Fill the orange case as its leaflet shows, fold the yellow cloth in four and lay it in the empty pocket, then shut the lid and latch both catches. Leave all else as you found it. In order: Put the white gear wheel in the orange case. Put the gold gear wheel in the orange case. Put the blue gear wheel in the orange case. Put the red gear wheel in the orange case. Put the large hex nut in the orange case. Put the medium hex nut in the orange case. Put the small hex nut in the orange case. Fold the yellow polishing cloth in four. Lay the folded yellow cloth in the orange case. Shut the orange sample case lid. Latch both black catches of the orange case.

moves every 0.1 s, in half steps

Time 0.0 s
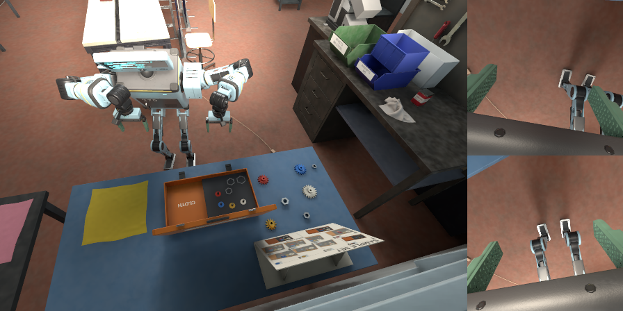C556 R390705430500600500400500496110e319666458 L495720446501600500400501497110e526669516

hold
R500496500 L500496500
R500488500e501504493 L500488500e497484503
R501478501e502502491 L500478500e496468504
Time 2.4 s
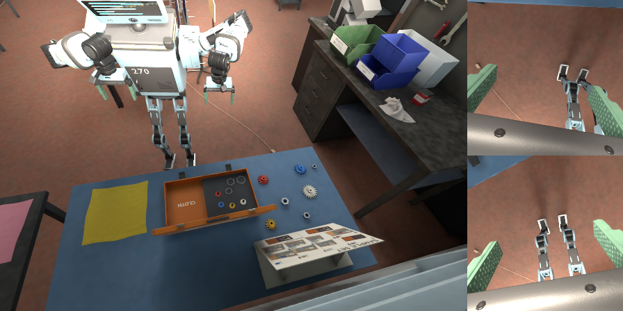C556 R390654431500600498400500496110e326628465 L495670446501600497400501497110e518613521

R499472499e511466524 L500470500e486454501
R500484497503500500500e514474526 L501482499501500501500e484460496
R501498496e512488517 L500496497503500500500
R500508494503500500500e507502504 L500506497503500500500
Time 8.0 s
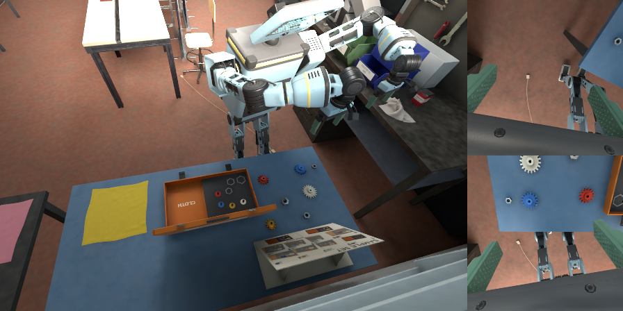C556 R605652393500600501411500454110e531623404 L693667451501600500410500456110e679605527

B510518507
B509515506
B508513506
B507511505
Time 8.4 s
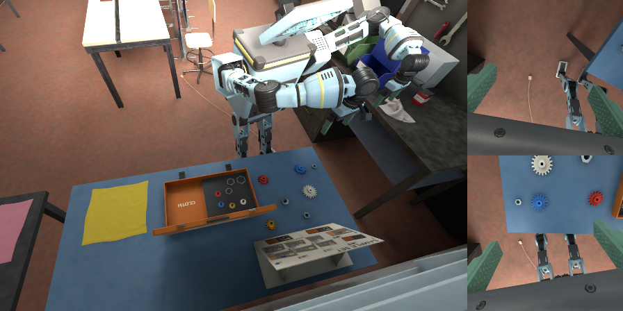C556 R615652393500600501412500453110e541623403 L702667453501600500411500454110e687605529

B505510504
B504508503
B503505502
hold
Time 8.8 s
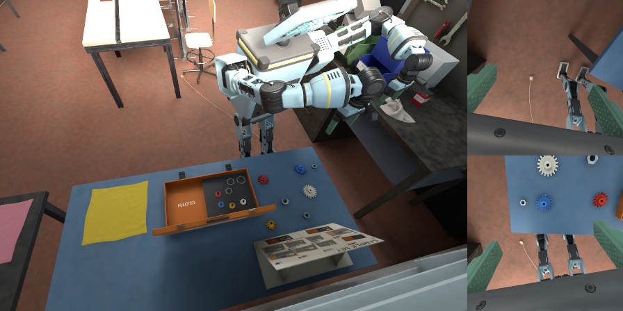C556 R619652394500600501412500452110e546623402 L706668454501600500412500453110e690605530

hold
hold
hold
hold
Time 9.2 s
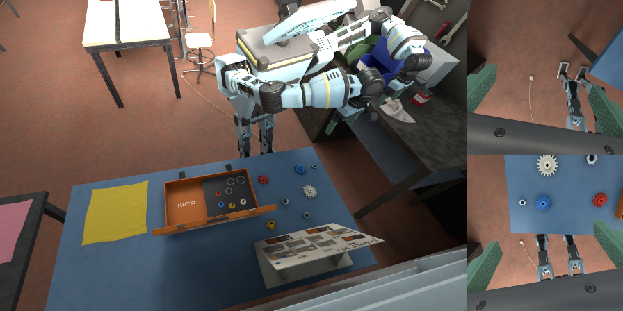C556 R619652394500600501412500452110e546623402 L705667454501600500412501453110e690605530

hold
L500500500
hold
hold
hold
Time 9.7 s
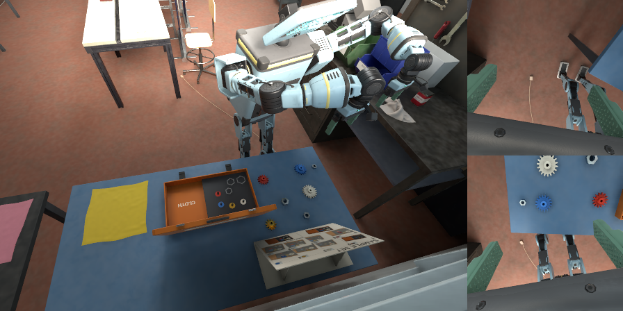C556 R619652394500600501412500452110e546623402 L705667454501600500412501453110e690605530

R500530494500504500500e490502493
R499562486500508500483e485514486
R499584480500512500500
R501592479500518500463
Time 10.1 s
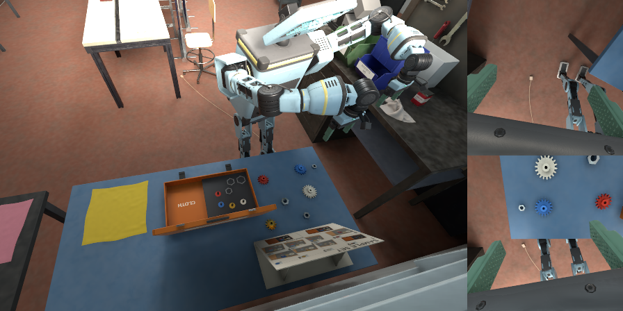C556 R619664391500600500410500457095e544627400 L706667454501600500412500453110e690605530

R503600479500520500500
R505598480499520499484
R505600480499516499500
R502598480500512500497
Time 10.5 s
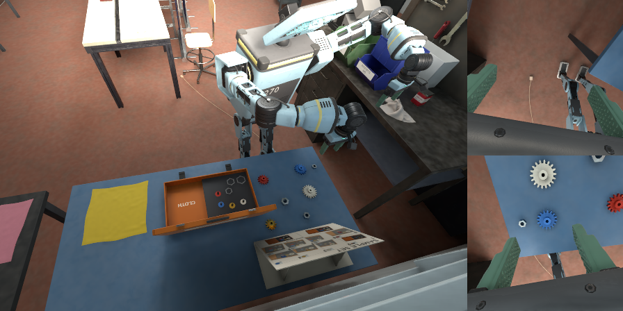C556 R619686387500600500404500471064e543638396 L706667454501600500412500453110e690605530

R502600480500508500500
R503598479
R505598480500502500500
R505598480
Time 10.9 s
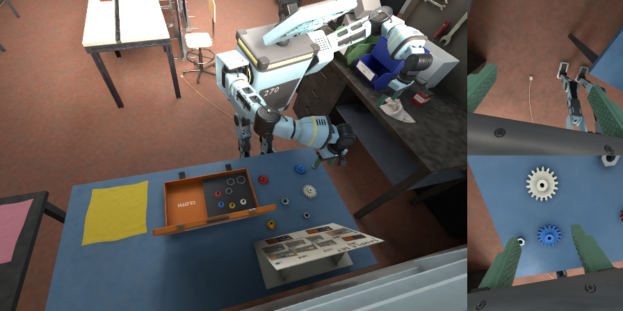C556 R620708382500600501403500475061e544650396 L706667454501600500412501453110e690605530

R505600480499502499500
R503600479
R502598480
R502596480
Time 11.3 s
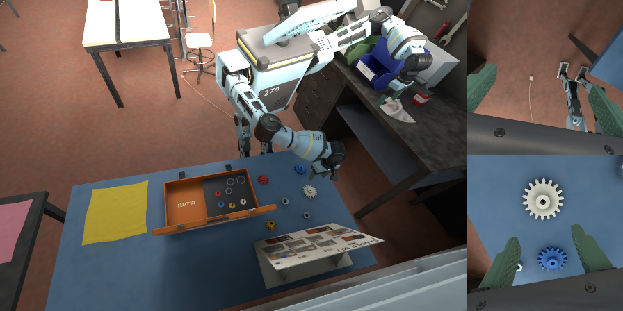C556 R621730378500600500403500476061e547662398 L706667454501600500412501453110e690605530

R502582483500502500500
R504564487
R501534493
hold
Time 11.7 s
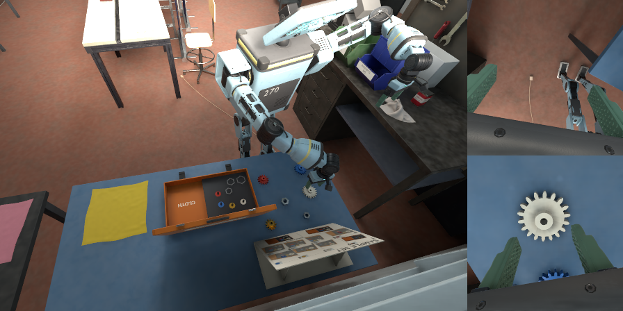C556 R621744375500600501403500477061e552670402 L706667454501600500412501453110e690605530

hold
R500500500
R501506499500500500488
R503530494
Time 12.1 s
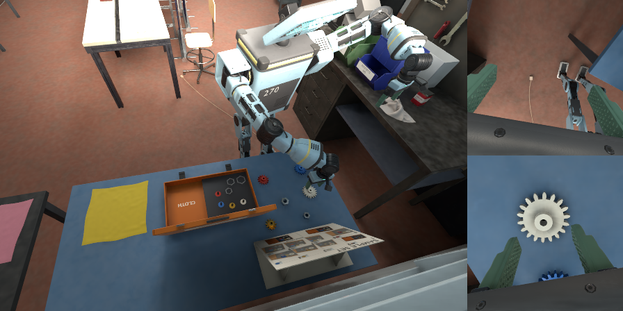C556 R621744375500600500403500477058e552670402 L706667454501600500412501453110e690605530

R503554494500500500491
R501558496
R501546496
R501526499
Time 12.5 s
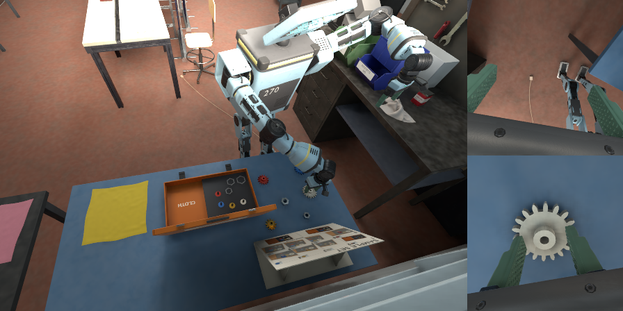C556 R622755373500600500403500477049e557676408 L706667454501600500412501453110e690605530

hold
hold
R499500499499500501467
hold
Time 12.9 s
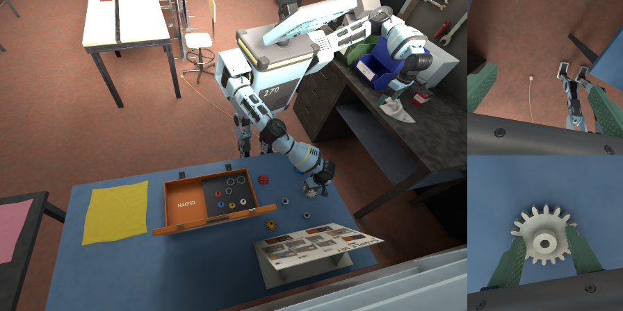C556 R622757373500600500403500477045e558677409 L705667454501600500412501453110e690605530

R500498500500500500500
hold
R500500500
hold
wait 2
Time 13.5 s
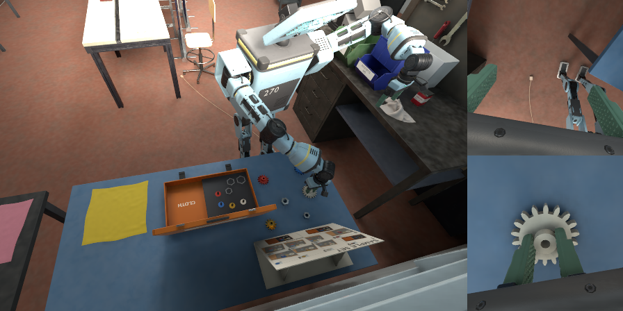C556 R622757373500600500403500477025e557677408 L706667454501600500412501453110e690605530

R496470499
R486442498
R459434495
R430444496
